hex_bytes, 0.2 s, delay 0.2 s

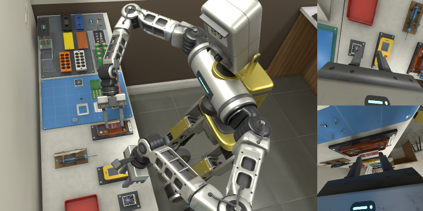R -59 964 641, 19 70 -68, 97 0 26, 49. L -2 913 394, -33 94 -9, -27 0 96, 40. Base. Camera 1006, 10 78 61, 99 -12 0

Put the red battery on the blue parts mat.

90961771E80080080092E800800800800800800A2E800800800
